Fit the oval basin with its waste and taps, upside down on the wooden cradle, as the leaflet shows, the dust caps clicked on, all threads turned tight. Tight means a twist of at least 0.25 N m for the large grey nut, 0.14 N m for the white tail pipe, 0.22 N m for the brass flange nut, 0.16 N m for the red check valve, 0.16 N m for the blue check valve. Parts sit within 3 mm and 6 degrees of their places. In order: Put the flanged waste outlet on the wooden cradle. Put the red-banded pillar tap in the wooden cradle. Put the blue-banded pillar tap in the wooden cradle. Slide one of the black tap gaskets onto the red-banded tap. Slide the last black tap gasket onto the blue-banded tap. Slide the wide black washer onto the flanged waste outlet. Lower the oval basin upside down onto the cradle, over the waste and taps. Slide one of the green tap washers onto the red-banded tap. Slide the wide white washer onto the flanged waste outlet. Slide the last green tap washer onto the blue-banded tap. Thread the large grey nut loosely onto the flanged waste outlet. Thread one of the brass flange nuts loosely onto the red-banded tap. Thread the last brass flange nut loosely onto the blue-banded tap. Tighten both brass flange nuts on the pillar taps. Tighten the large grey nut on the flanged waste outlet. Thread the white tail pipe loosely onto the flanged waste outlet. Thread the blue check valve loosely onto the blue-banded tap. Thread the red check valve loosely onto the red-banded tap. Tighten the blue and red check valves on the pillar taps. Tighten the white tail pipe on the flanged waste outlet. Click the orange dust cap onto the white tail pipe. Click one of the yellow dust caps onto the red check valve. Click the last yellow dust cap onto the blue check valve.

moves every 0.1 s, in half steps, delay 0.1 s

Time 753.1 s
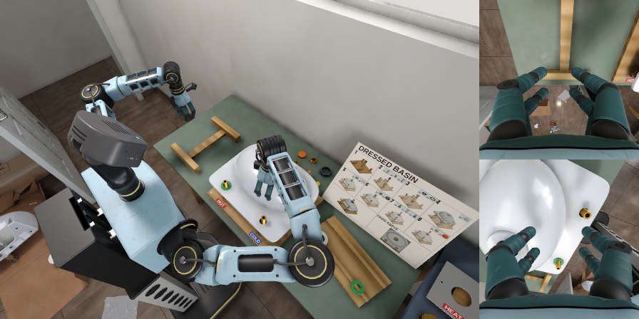C554 R521686353499600501464501407066t519459631i519541631m481541631r481460631e529639275 L429689460500600500566500425035t519525631i519475631m481475631r481525631e355642439

R638540416498422498500
R632558419498426498500
R623578426499432496500e488526458
R607604435499442496500
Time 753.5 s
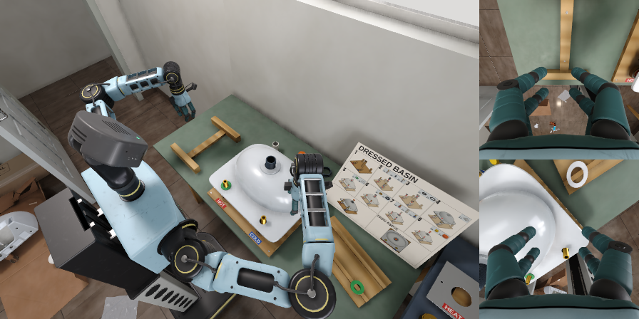C554 R543693340498600500507501400066t519459631i519541631m481541631r481460631e526645265 L429689460500600500566500425035t519525631i519475631m481475631r481525631e355642439

R589624445501450496500
R572640454500460498500
R559646460500466498500
R547636469501474496500
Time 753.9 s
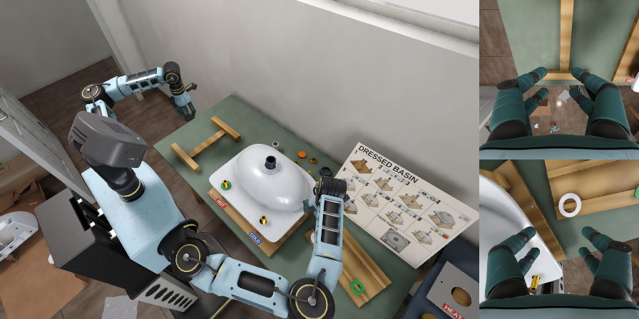C554 R558713332498600500534501406066t519459631i519541631m481541631r481460631e526650263 L429689460500600500566500425035t519525631i519475631m481475631r481525631e355642439

R536620473501478496500
R525590482501484496500
R517564484500488498500
R509538491
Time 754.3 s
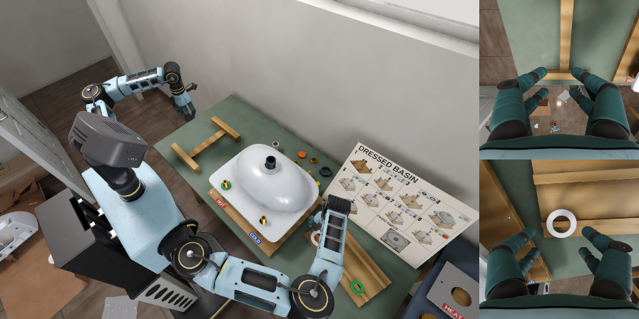C554 R564732328499600500545500411066t519459631i519541631m481541631r481460631e527655265 L429689460500600500566500425035t519525631i519475631m481475631r481525631e355642439

R505520495
hold
hold
hold
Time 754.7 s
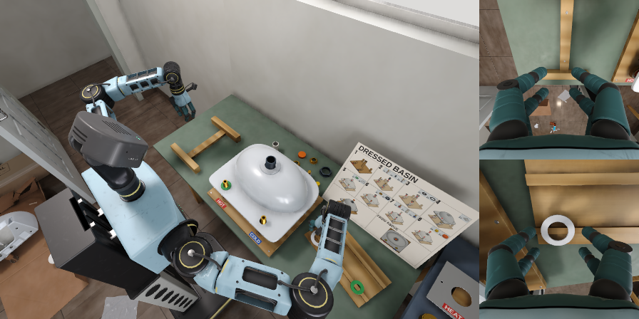C554 R565736327500600500547500412066t519459631i519541631m481541631r481460631e527656266 L429689460500600500566500425035t519525631i519475631m481475631r481525631e355642439

hold
hold
R498500500
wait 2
R496514501
R495530503
R495544503
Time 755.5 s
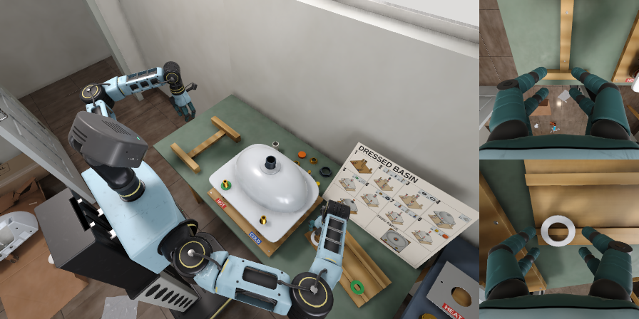C554 R565738328500600500547500412066t519459631i519541631m481541631r481460631e527656266 L429689460500600500566500425035t519525631i519475631m481475631r481525631e355642439

R498548502
R498542500
R498530500t499506500i500494500m500494500r500506500
R498516498t499502500i500497500m500498500r500502500
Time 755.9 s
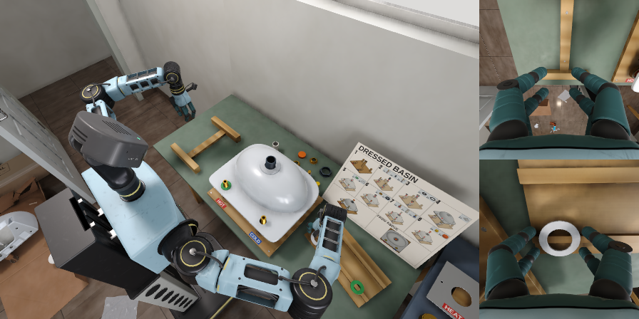C554 R565745328499600500547500412064t519460631i519540631m481540631r481460631e528659269 L429689460500600500566500425035t519525631i519475631m481475631r481525631e355642439

Rt500502500i500497500m500497500r500503500
R498502500t500505500i500495500m500495500r500505500
hold
Rt500505500i500495500m500495500r500505500
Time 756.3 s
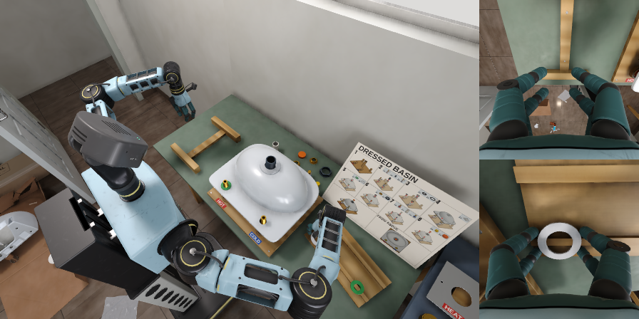C554 R565746328500600500547500412055t519465631i519536631m481535631r481465631e528659269 L429689460500600500566500425035t519525631i519475631m481475631r481525631e355642439

Rt500505500i500495500m500495500r500505500
Rt500502500i500497500m500497500r500503500
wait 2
R498478498e502486500
R498450502
R493410509
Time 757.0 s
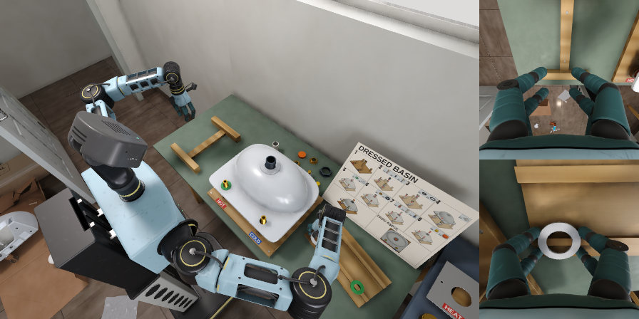C554 R565744328500600500547500412052t519466631i519534631m481534631r481466631e528657268 L429689460500600500566500425035t519525631i519475631m481475631r481525631e355642439

R483384518
R476362527
R470348536
R463344543
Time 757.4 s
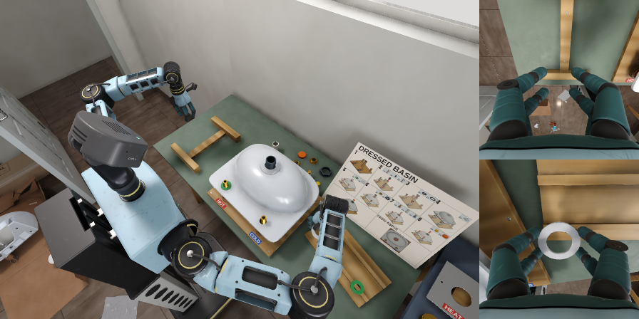C554 R562725332500600501547500412052t519466631i519534631m481534631r481466631e527652265 L429689460500600500566500425035t519525631i519475631m481475631r481525631e355642439

R458346550
R448356565e508452538
R436368577
R423386593
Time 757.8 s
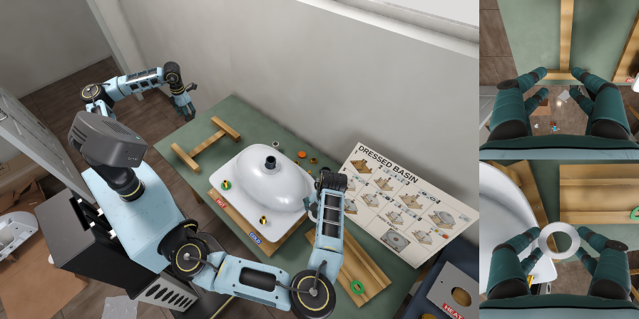C554 R555700341500600501547500412052t519466631i519534631m481534631r481466631e528644270 L429689460500600500566500425035t519525631i519475631m481475631r481525631e355642439

R415402606
R410412614
R406420615500500500500
R403434617
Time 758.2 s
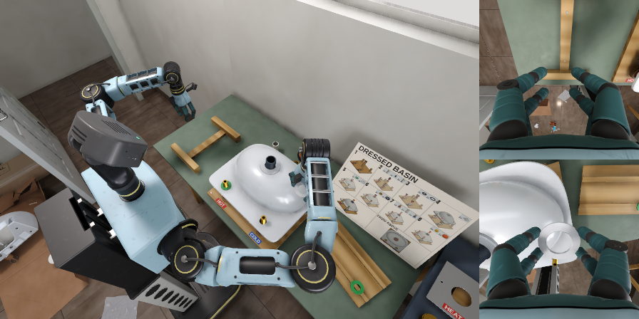C554 R542684359500600500547500412052t519466631i519534631m481534631r481466631e530637286 L429689460500600500566500425035t519525631i519475631m481475631r481525631e355642439

R403452617e482462619
R410478610
R423500595
R445518567
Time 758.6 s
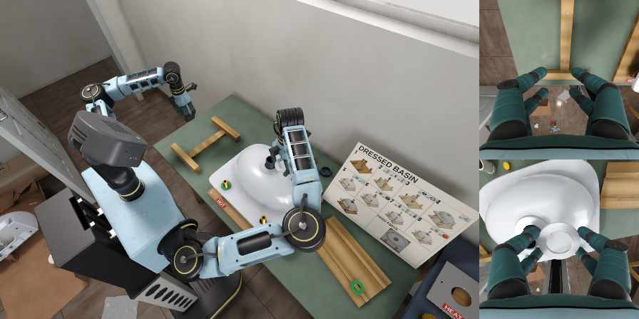C554 R526677378500600499547499412052t519466631i519534631m481534631r481466631e526632304 L429689460500600500566500425035t519525631i519475631m481475631r481525631e355642439

R468526538
R486524514
R493516503
R498508500
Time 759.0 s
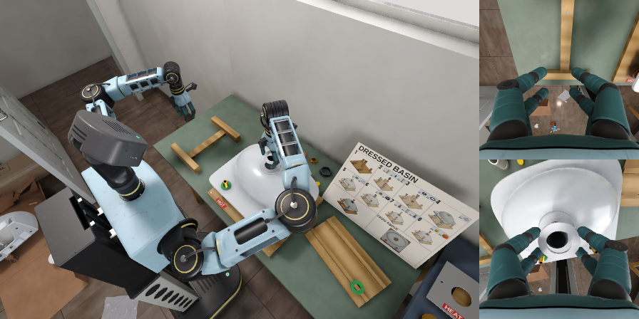C554 R521680385500600499547499412052t519466631i519534631m481534631r481466631e525633309 L429689460500600500566500425035t519525631i519475631m481475631r481525631e355642439

R498504500
hold
hold
hold
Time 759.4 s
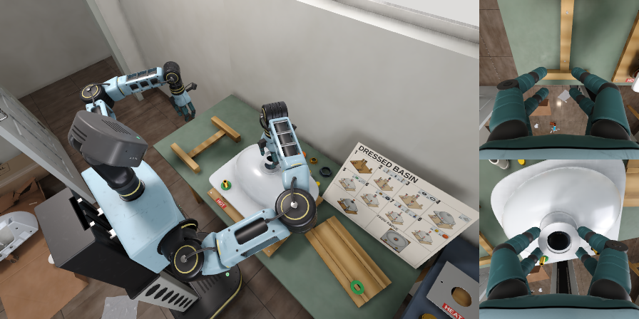C554 R521681386500600500547500412052t519466631i519534631m481534631r481466631e525634310 L429689460500600500566500425035t519525631i519475631m481475631r481525631e355642439

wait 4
R501500494
hold
hold
hold
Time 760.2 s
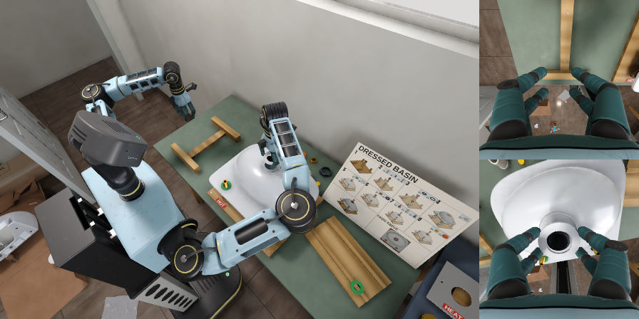C554 R521681385500600500547500412052t519466631i519534631m481534631r481466631e526634309 L429689460500600500566500425035t519525631i519475631m481475631r481525631e355642439

hold
R493500495505500493500
R487504492508500487500
R487506492508500485500
R493508495506500487500
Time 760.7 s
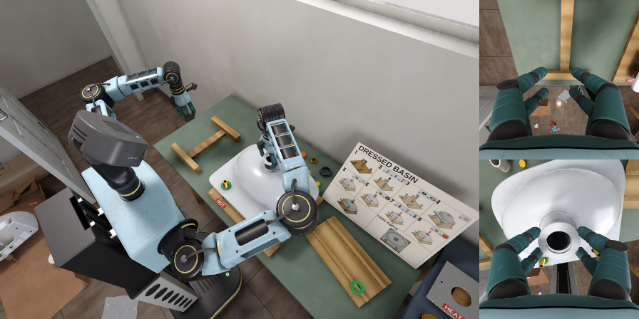C554 R519682385506600503547500412052t519466631i519534631m481534631r481466631e526633307 L429689460500600500566500425035t519525631i519475631m481475631r481525631e355642439

R500506498
R506506501
R506508501500500502500
R504512499499500504500
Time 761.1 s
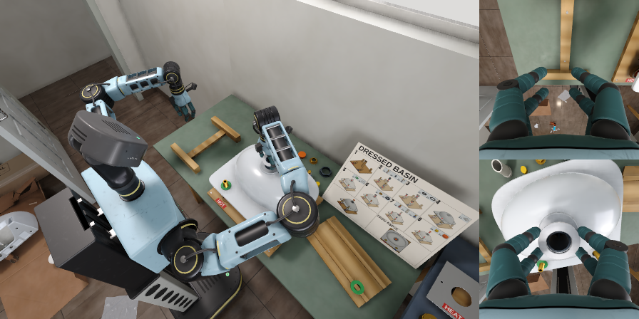C554 R520683385509600504547500412052t519466631i519534631m481534631r481466631e526633307 L429689460500600500566500425035t519525631i519475631m481475631r481525631e355642439

R501516496497500508500
R501522496494500511500
R500528498494500513500
R500532498494500511500
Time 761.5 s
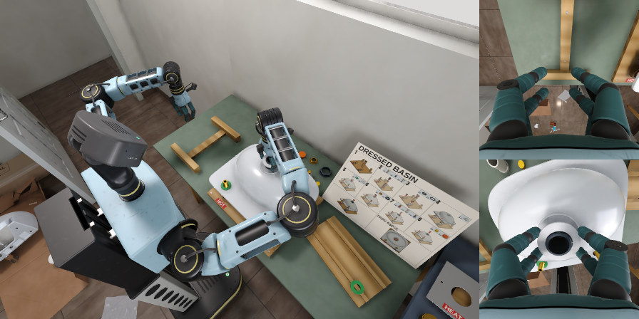C554 R520687385503600502547500412052t519466631i519534631m481534631r481466631e526636308 L429689460500600500566500425035t519525631i519475631m481475631r481525631e355642439

R500524498
hold
hold
hold
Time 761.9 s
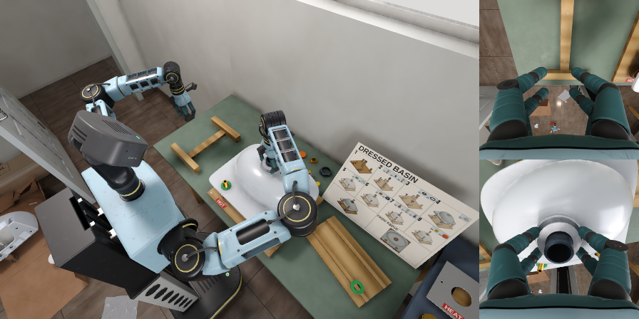C554 R520690385500600500547500412052t519466631i519534631m481534631r481466631e527637309 L429689460500600500566500425035t519525631i519475631m481475631r481525631e355642439

hold
Rt500501500i500499500m500499500r500501500
Rt500501500i500499500m500499500r500500499
Rt500498500i500502500m500502500r500498500
Rt500495500i500504500m500504500r500496500
Rt500493500i500507500m500507500r500493500
Ri500505500
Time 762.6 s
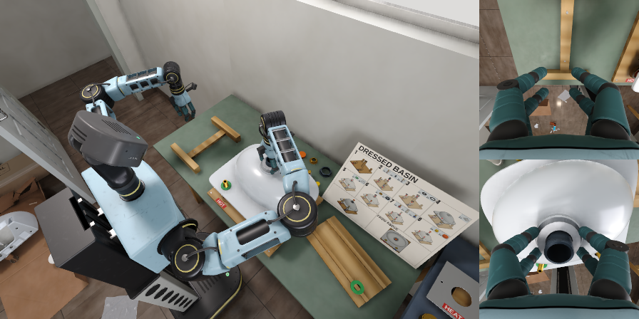C554 R520690385500600500547500412060t519461631i519538631m481538631r481462631e527637309 L429689460500600500566500425035t519525631i519475631m481475631r481525631e355642439

Rm500503500r500497500
Rr500499500
R501486494
R503462492
R514436476t500512500i500489500m500489500r500511500
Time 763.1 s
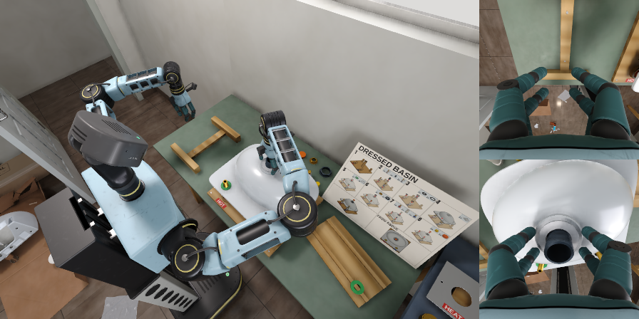C554 R520689385500600500547500412066t519458631i519541631m481541631r481459631e527637308 L429689460500600500566500425035t519525631i519475631m481475631r481525631e355642439

R530420452t500502500i500497500m500497500r500503500
R551432419t500501500i500497500m500497500r500503500
R572466388t500505500i500495500m500495500r500505500e516494397
R585506369t500505500m500495500r500505500
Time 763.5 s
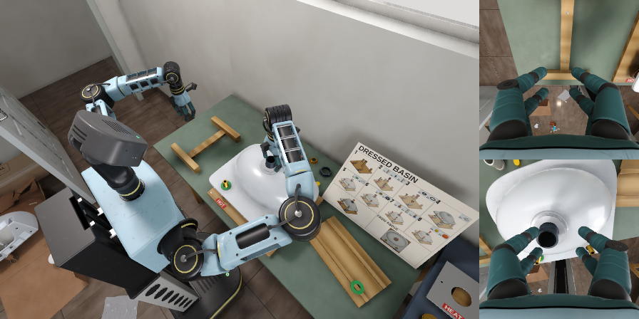C554 R526677377501600501547500412057t519463631i519536631m481536631r481464631e528633298 L429689460500600500566500425035t519525631i519475631m481475631r481525631e355642439

R588542364498500502500t500505500m500495500r500505500
R587566366i500497499m500497499
R585578367t500503499i500497499m500497499r500503499
R585582369i500497499m500497499r500503499
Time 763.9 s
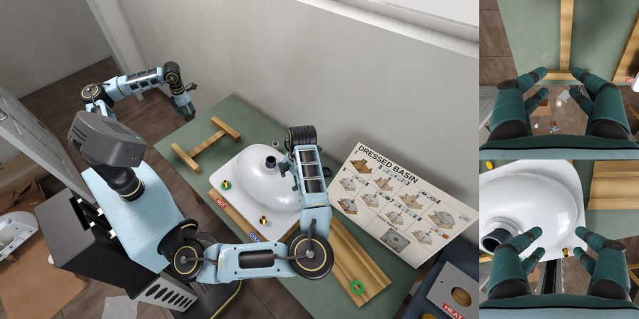C554 R540684355500600501547501412046t519468631i519530631m481531631r481469631e529640277 L429689460500600500566500425035t519525631i519475631m481475631r481525631e355642439

R582584371i500497500m500497500
R582586371i500500501m500500501r500500501
R582588373t500500501r500499501
R582590373m500501500
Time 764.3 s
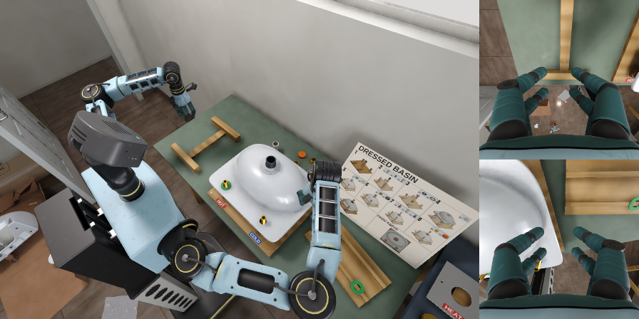C554 R554698334500600501547501412042t519471630i519528631m481529631r481471631e525647261 L429689460500600500566500425035t519525631i519475631m481475631r481525631e355642439

R580590373i500501500
R580590373
R580588373
R580588375
